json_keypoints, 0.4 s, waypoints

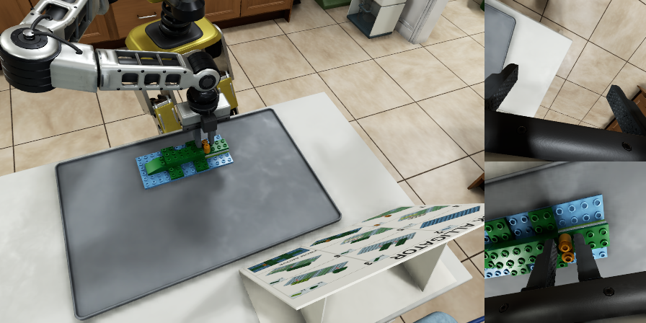R 359 -160 55, 0 0 -100, 22 97 0, 22. L 348 247 330, 0 0 -100, 0 100 0, 110. Base. Camera 834 -447 711, -45 40 -80, 59 80 6
{"right": {"points": [358.7, -159.5, 174.8, 354.1, -180.7, 54.9, 363.6, -139.4, 54.7]}, "left": {"points": [347.9, 246.8, 450.5, 347.5, 312.0, 330.6, 347.6, 182.0, 330.4]}, "base": [0.0, 0.0, 0.000]}

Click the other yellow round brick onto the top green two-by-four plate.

{"right": {"points": [355.7, -160.4, 212.0, 351.3, -181.5, 92.1, 360.8, -140.2, 92.0]}, "left": {"points": [348.2, 246.7, 450.4, 347.7, 311.9, 330.5, 347.9, 181.9, 330.4]}, "base": [-0.1, 0.0, 0.000]}
